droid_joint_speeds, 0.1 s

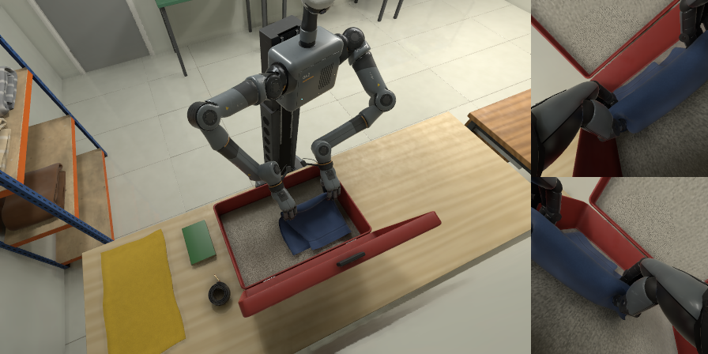R joints 28 103 -89 124 -31 -35 131, 414 -368 89, 16 -2 -99, 98 -12 16, 3, tips 18 43 121, 25 62 124, 6 62 125, -13 56 121. L joints 60 13 -96 96 9 -77 102, 451 -176 87, 14 -4 -99, -96 24 -15, 4, tips 18 -41 121, 25 -61 124, 6 -62 124, -13 -57 122. Torso joints 739. Base. Camera 769 -710 1172, -45 29 -85, 60 80 -4

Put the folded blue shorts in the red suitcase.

[-0.21, -0.10, -0.01, -0.11, -0.52, -0.13, 0.44, 1.00, 0.000, 0.000, 0.000, 0.000, 0.000, 0.000, 0.000, 0.000, 0.000, 0.000, 0.000, 0.000, -0.11, -0.03, -0.12, -0.04, -0.14, 0.00, 0.10, 1.00, 0.000, 0.000, 0.000, 0.000, 0.000, 0.000, 0.000, 0.000, 0.000, 0.000, 0.000, 0.000, 0.000, 0.000, 0.000, 0.00]
